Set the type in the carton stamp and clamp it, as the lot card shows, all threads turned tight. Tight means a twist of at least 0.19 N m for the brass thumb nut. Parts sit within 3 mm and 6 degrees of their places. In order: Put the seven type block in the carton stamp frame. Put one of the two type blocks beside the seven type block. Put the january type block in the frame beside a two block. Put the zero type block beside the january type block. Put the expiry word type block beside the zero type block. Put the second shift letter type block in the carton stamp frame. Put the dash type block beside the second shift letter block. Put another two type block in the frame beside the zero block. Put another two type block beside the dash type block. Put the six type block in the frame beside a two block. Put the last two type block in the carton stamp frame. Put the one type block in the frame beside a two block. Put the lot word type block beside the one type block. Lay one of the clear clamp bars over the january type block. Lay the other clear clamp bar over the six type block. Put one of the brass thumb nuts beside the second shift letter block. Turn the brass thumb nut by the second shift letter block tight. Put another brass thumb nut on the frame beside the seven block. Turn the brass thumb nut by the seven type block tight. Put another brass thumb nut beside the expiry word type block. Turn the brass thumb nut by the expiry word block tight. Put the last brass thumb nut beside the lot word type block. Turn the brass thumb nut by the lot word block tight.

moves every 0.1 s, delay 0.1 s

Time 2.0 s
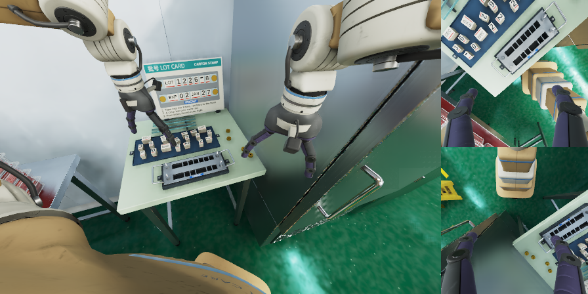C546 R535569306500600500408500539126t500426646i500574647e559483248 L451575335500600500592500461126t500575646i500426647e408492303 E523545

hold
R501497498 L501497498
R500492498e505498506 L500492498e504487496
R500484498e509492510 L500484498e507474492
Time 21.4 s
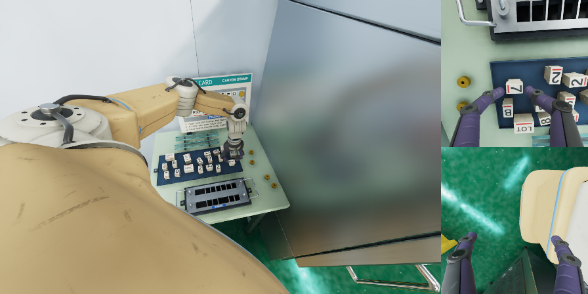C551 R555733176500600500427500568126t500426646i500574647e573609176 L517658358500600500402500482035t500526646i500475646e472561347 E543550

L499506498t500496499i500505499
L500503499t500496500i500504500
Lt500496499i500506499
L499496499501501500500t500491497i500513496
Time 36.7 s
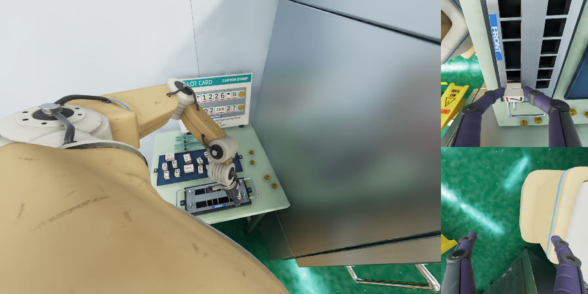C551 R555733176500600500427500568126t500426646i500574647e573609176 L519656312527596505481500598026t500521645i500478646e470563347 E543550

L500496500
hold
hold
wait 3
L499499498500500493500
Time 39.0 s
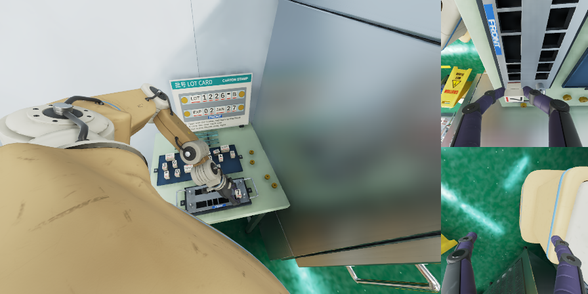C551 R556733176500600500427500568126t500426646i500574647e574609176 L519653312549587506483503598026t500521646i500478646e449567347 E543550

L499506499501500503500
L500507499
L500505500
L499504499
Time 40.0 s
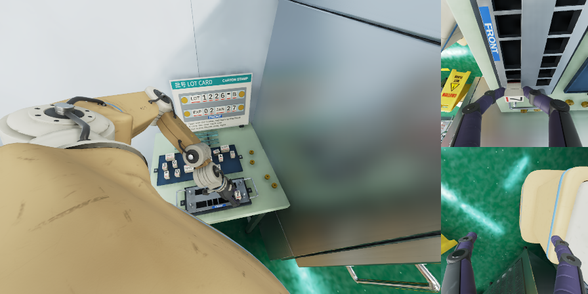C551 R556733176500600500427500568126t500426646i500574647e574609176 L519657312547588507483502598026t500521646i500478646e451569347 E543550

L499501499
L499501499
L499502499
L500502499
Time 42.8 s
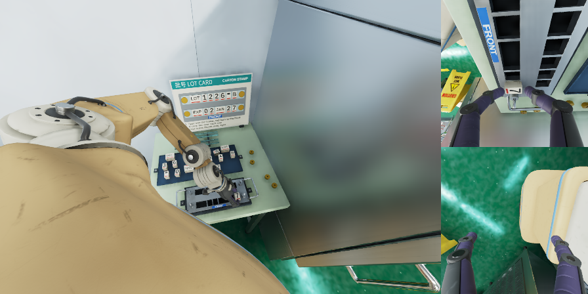C551 R556733176500600500427500568126t500426646i500574647e574609176 L519657313546588507483501598034t500526646i500475646e450569347 E543550

L480496537498501515500
L476499546498501518500
L474500548498500520500e510474508
L474499548498500520500
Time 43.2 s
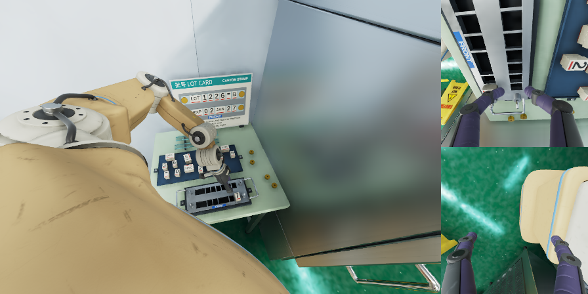C551 R556733176500600500427500568126t500426646i500574647e574609176 L511655327530595504484501599035t500526646i500475646e450559351 E543550

L476499545498500519500
L480500536498500515500
L487502524499500510500
L493501513500500506500
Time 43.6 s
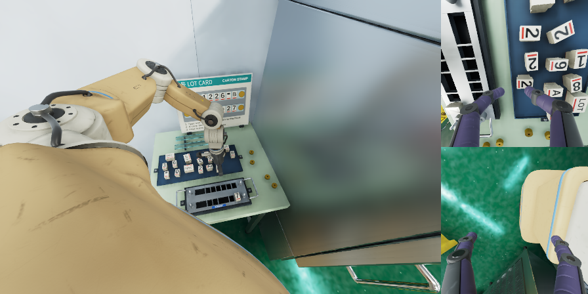C551 R556733176500600500427500568126t500426646i500574647e573609176 L500655347504600500483501599035t500526646i500475646e455552352 E543550

L497500503
hold
hold
hold
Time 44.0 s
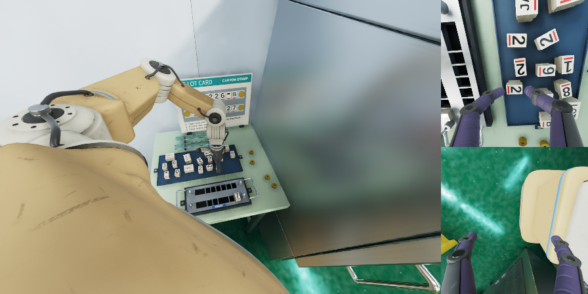C551 R556733176500600500427500568126t500426646i500574647e573609176 L499656349500600500484500599035t500526646i500475646e456552352 E543550

L500502499
L501504500500501500500
L501506500
L500508499t500495500i500505500
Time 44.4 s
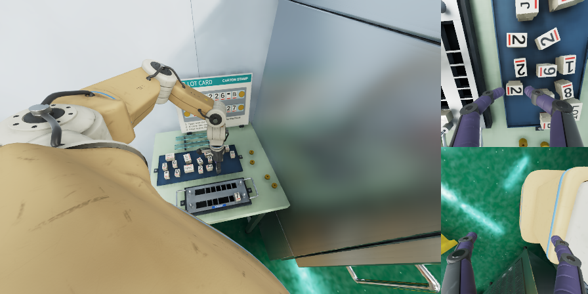C551 R556733176500600500427500568126t500426646i500574647e573609176 L499657349500600500484500599035t500526646i500475646e457553352 E543550

L500506499t500497499i500505499
L500502499t500496500i500504500
Lt500497499i500505499
L500497498t500491497i500512496
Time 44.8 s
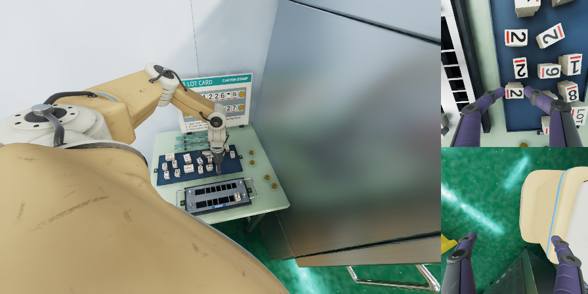C551 R556733176500600500427500568126t500426646i500574647e573609176 L499660349500600500484500599030t500523646i500477646e458555351 E543550

L502488493t500487495i500519493
L505480486t500488496
L510483471500499500500t500488496
L517490457
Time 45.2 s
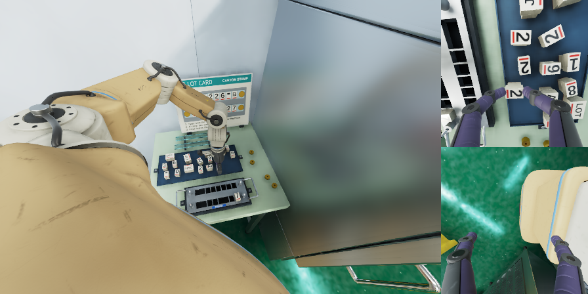C551 R556733176500600500427500568126t500426646i500574647e574609175 L501655345500600500484500599027t500522645i500478646e459552352 E543550

L519495451500499501500e531504495
L520495449500498501500e537505492
L520495449500498500500e538507489
L518496453
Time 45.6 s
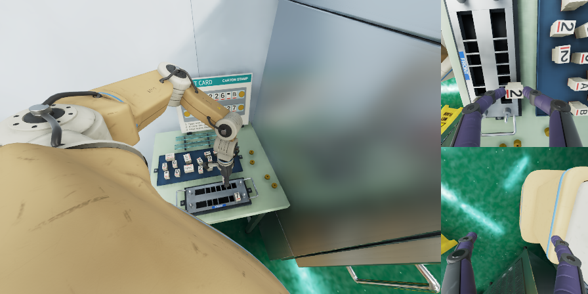C551 R555733176500600500427500568126t500426646i500574647e573609176 L508653327500600500482500598027t500522645i500478646e470554350 E543550

L512501466500499500500
L507504478
L503504489499500500500
hold
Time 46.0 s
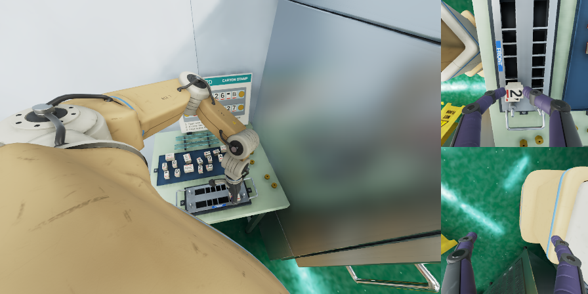C551 R555733176500600500427500568126t500426646i500574647e573609176 L514653312500600501480499598027t500522645i500478646e482558345 E543550

hold
hold
hold
L499500500500499500500
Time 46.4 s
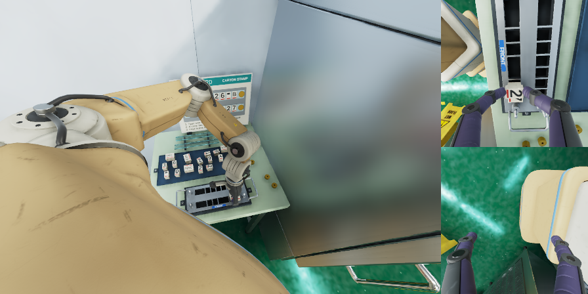C551 R555733176500600500427500568126t500426646i500574647e573609176 L514654311500600500481500598027t500522645i500478646e482559344 E543550

L498500501
hold
L499499500
hold
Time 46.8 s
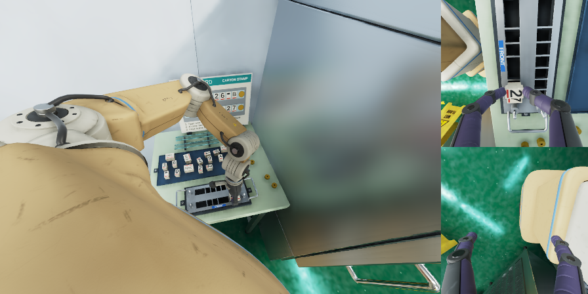C551 R555733176500600500427500568126t500426646i500574647e573609176 L514654311500600500480500598027t500522645i500478646e482559344 E543550

L499500499
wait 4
L499499499
L499501499
L499503499
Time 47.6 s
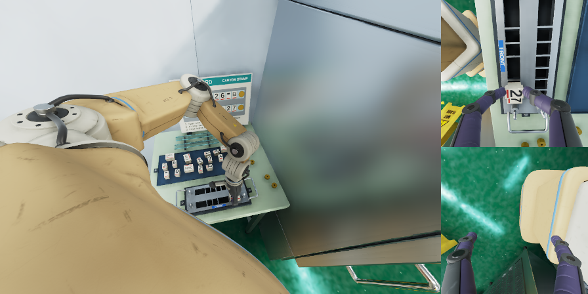C551 R555733176500600500427500568126t500426646i500574647e573609176 L514655311500600500480500598027t500522645i500478646e482559344 E543550

L499504499
L499504499
L499504499
L499504500
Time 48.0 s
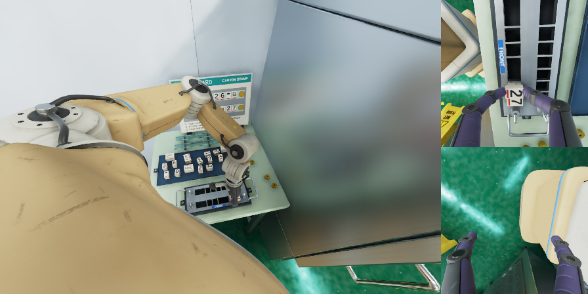C551 R555733176500600500427500568126t500426646i500574647e573609176 L514657311500600500480500598027t500522645i500478646e482560344 E543550

L499504500
L499505500
L499503499
L499501499
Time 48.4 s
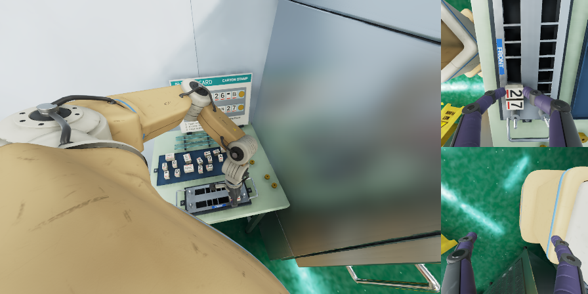C551 R555733176500600500427500568126t500426646i500574647e573609176 L514659311500600500480500598027t500522645i500478646e482562343 E543550

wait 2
Lt500491498i500514496
L499499499t500497499i500505499
Lt500501500i500499500
L499497500t500502500i500498500
L495490502
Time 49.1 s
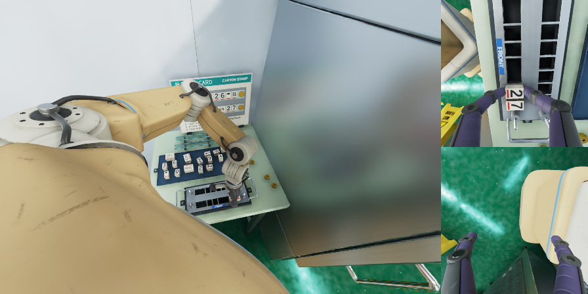C551 R555733176500600500427500568126t500426646i500574647e573609176 L514659311500600500480500598030t500524645i500477646e482562343 E543550

L490484506
L478488516
L465495525
L458499529t500501500i500499500e453489515
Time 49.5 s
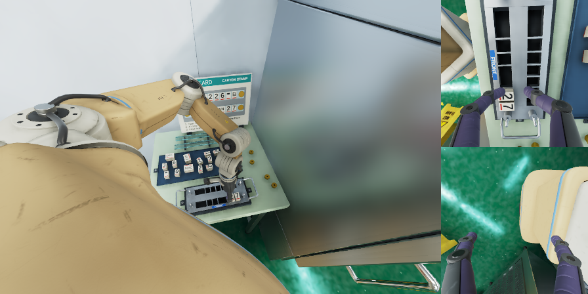C551 R555733176500600500427500568126t500426646i500574647e573609176 L507655316500600500480500598032t500524645i500476646e475559347 E543550

L456499531
L457499531t500502501
L456499531i500499501
L457498530
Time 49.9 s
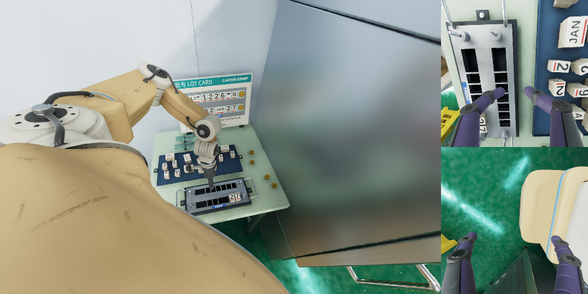C551 R556733176500600500427500568126t500426646i500574647e574609176 L486655331500600499480501598034t500526646i500475646e447553352 E543550

L456498531501499500500
L457499531
L459499528
L469500522
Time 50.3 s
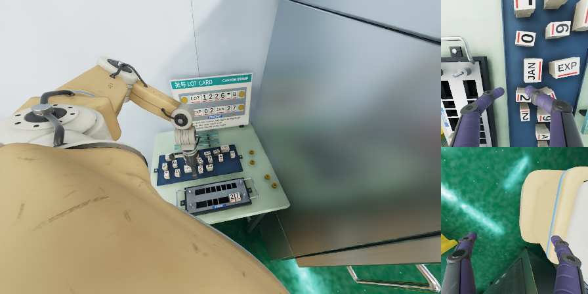C551 R556733176500600500427500568126t500426646i500574647e574609176 L470655343500600500479500598035t500526646i500475647e431550349 E543550

L478501515
L490500507
L497499501
L500499499
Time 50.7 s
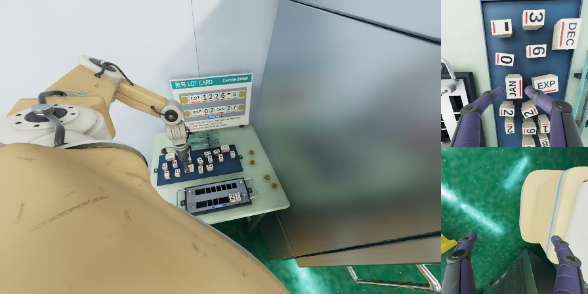C551 R556733176500600500427500568126t500426646i500574647e574609176 L462655349500600500479500598035t500526646i500475647e423548346 E543550

hold
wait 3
L501499498
hold
L501498498
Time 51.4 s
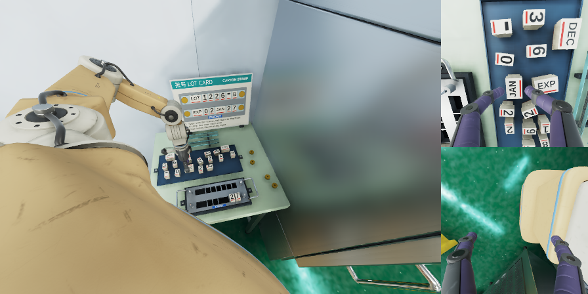C551 R556733176500600500427500568126t500426646i500574647e574609176 L462656349500600500479500598035t500526646i500475647e423549346 E543550

hold
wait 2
L500501499
L500504499
L500506499
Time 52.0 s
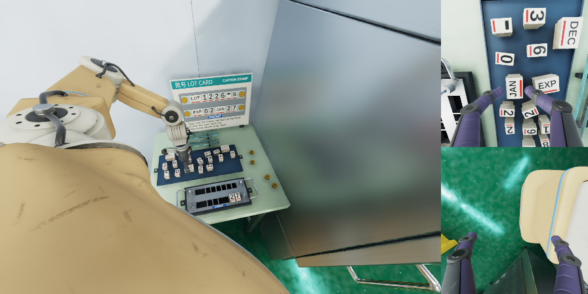C551 R556733176500600500427500568126t500426646i500574647e574609176 L462657349500600500479500598035t500526646i500475647e423549346 E543550

L500507499t500495500i500505500e505502502
L500505499t500495499i500506499e504500502
L501502499t500496500i500504500
Lt500495499i500507498
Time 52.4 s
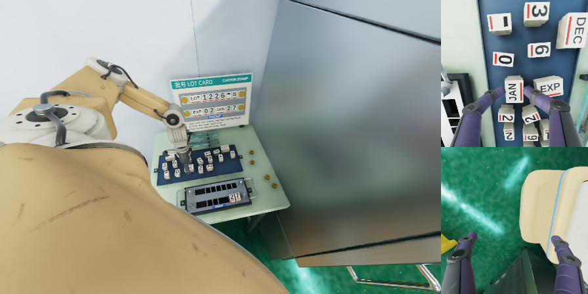C551 R556733176500600500427500568126t500426646i500574647e574609176 L462659349500600500479500598029t500523646i500477647e425550347 E543550

L500497498500502500500t500491497i500514495
L502486496500510500500t500488495i500519493
L506475493500521500500t500489496i500516494
L513476486500534500500i500516495
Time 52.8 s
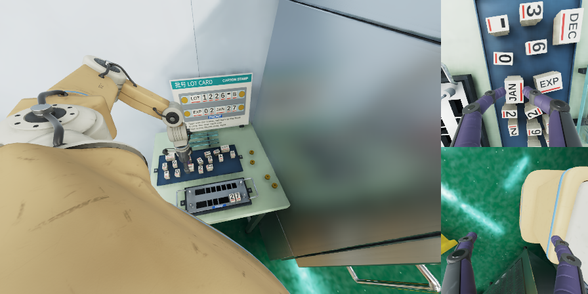C551 R556733176500600500427500568126t500426646i500574647e574609175 L464654348500600500495500600027t500522646i500478646e424548346 E543550

L520482481500546500500t500488496i500519494
L524491478500551500500t500487496i500519493
L525497476500552500500e531500510
L526500474500553500500t500488496i500518494
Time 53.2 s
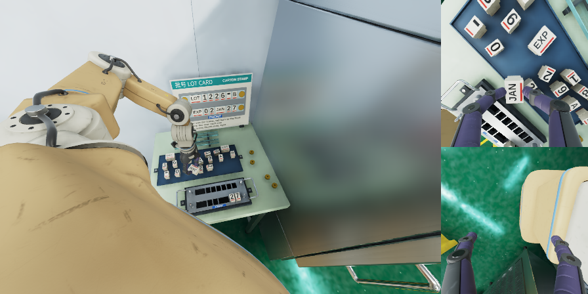C551 R556733176500600500427500568126t500426646i500574647e574609176 L472650340500600500557500582027t500522646i500479646e428547348 E543550

L525500475500552500500
L525500474500553500500
L526499474500553500500t500489497i500516495
L525499475500551500500e541502502
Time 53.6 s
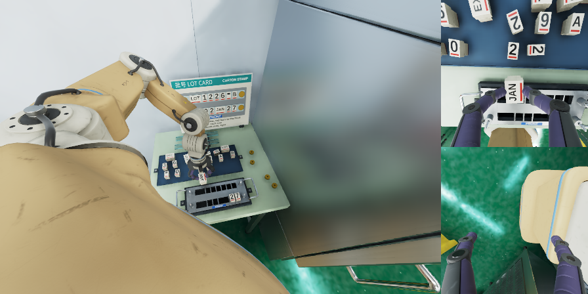C551 R556733176500600500427500568126t500426646i500574647e574609176 L483651330500600500599500517027t500522646i500478646e444549352 E543550

L525500476500551500500t500490497e542501500
L526500475500553500500i500515495e545502496
L525500475500552500500t500491497i500513496
L526500475500553499500t500492497
